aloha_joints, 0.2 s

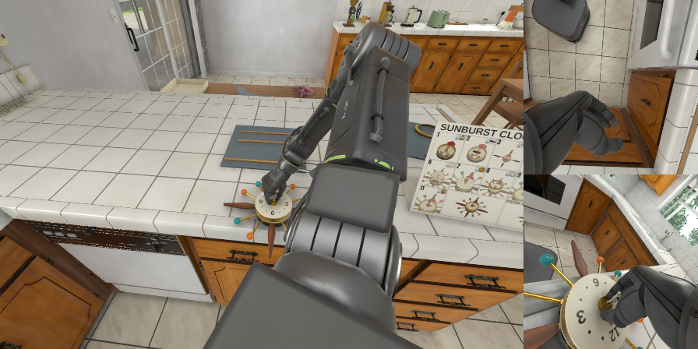R joints -11 115 -55 100 11 42 43, 271 -493 66, -1 0 -100, 53 85 0, 8, tips 10 25 104, 13 53 105, 5 37 54, -8 34 49, -18 34 44. L joints 11 97 -30 83 73 -62 -110, 381 715 170, 28 85 -44, 16 41 90, 21, tips 10 -18 104, 17 -47 105, 0 -56 107, -8 -34 51, -18 -31 46. Torso joints 849. Base. Head -62 43. Camera 90 -72 605, 35 -65 -68, -88 -47 0
[0.191, 1.701, -0.522, 1.444, 1.276, -1.077, -1.920, 0.26, 0.010, -0.018, 0.104, 0.017, -0.047, 0.105, 0.000, -0.056, 0.107, -0.008, -0.034, 0.051, -0.018, -0.031, 0.046, -0.193, 2.016, -0.953, 1.738, 0.188, 0.735, 0.743, 0.10, 0.010, 0.025, 0.104, 0.013, 0.053, 0.105, 0.005, 0.037, 0.054, -0.008, 0.034, 0.049, -0.018, 0.034, 0.044, 0.849, 0.000, 0.000, 0.000, -1.078, 0.750]

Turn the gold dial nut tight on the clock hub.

[0.191, 1.700, -0.520, 1.445, 1.274, -1.079, -1.920, 0.26, 0.010, -0.018, 0.104, 0.017, -0.047, 0.105, 0.000, -0.056, 0.107, -0.008, -0.034, 0.052, -0.017, -0.032, 0.046, -0.106, 2.027, -1.050, 1.802, 0.329, 0.622, 0.762, 0.00, 0.016, 0.045, 0.096, 0.017, 0.032, 0.097, 0.005, 0.037, 0.053, -0.008, 0.034, 0.048, -0.018, 0.034, 0.044, 0.849, 0.000, 0.000, 0.000, -1.077, 0.750]
